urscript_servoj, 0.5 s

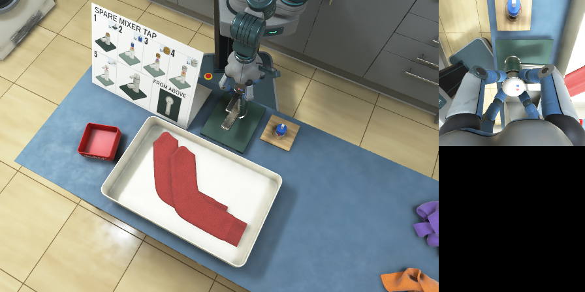R joints -69 99 22 92 0 65 45, 473 -50 169, 0 0 -100, 26 -97 0, 39, tips 0 -27 156, 32 0 157, 0 31 157, -27 0 156. Torso joints 577. Base. Camera 1047 -144 1057, -39 1 -92, 4 100 0
servoj([-1.1991, 1.7249, 0.3898, 1.6127, 0.0016, 1.1388, 0.7829])
rq_move(193)
set_thumb([0.000, -0.027, 0.156])
set_index([0.032, 0.000, 0.157])
set_middle([0.000, 0.031, 0.157])
set_ring([-0.027, 0.000, 0.156])
set_torso([0.577])
set_base([0.000, 0.000, 0.0000])

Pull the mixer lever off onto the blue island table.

servoj([-1.1830, 1.7146, 0.3303, 1.5915, -0.0573, 1.1893, 0.8323])
rq_move(216)
set_thumb([0.000, 0.000, 0.142])
set_index([-0.008, 0.000, 0.133])
set_middle([0.000, -0.009, 0.133])
set_ring([0.012, 0.000, 0.131])
